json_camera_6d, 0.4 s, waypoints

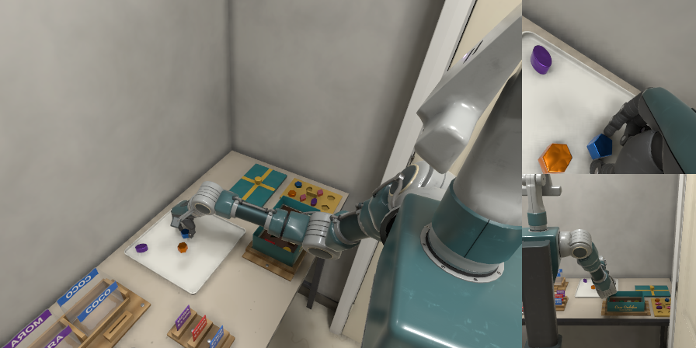R -241 181 1039, -4 78 63, -79 -41 46, 18, tips 15 23 125, 15 69 126, 6 43 74, -10 40 66, -22 39 59. Base. Camera 1628, 4 -78 -63
{"arm": {"position": [-0.241, 0.181, 1.039], "rotation": [-0.618, 0.473, -0.628, -0.785, -0.413, 0.462], "gripper": 0.018, "thumb": [0.015, 0.023, 0.125], "index": [0.015, 0.069, 0.126], "middle": [0.006, 0.043, 0.074], "ring": [-0.010, 0.040, 0.066], "little": [-0.022, 0.039, 0.059]}, "base": [0.000, 0.000, 0.000]}

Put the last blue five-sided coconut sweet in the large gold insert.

{"arm": {"position": [-0.241, 0.183, 1.041], "rotation": [-0.618, 0.473, -0.628, -0.785, -0.413, 0.462], "gripper": 0.013, "thumb": [0.015, 0.027, 0.124], "index": [0.015, 0.063, 0.126], "middle": [0.006, 0.044, 0.074], "ring": [-0.010, 0.040, 0.065], "little": [-0.021, 0.040, 0.059]}, "base": [0.000, 0.000, 0.000]}
